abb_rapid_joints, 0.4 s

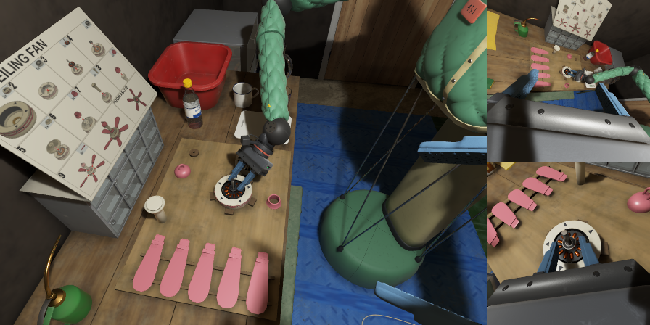R joints 71 28 -111 106 5 -47 -93, 733 82 71, 65 44 -62, 56 -83 0, 39. L joints 15 62 26 120 -78 88 10, 602 505 598, 52 -61 -60, -49 -79 38, 110. Torso joints 797. Camera 745 593 792, -4 -63 -77, -100 9 -1
T_ROB_R: MoveAbsJ [71.0,27.7,-111.2,105.8,5.3,-47.3,-93.1], vmax, fine, tool0;
T_ROB_R: g_MoveTo 38.8;
T_ROB_L: MoveAbsJ [14.5,61.6,25.8,120.0,-77.8,88.1,10.5], vmax, fine, tool0;
T_ROB_L: g_MoveTo 110.0;
Set_torso [796.8];

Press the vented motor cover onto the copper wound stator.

T_ROB_R: MoveAbsJ [72.6,34.7,-112.1,115.4,6.5,-52.3,-93.2], vmax, fine, tool0;
T_ROB_R: g_MoveTo 65.0;
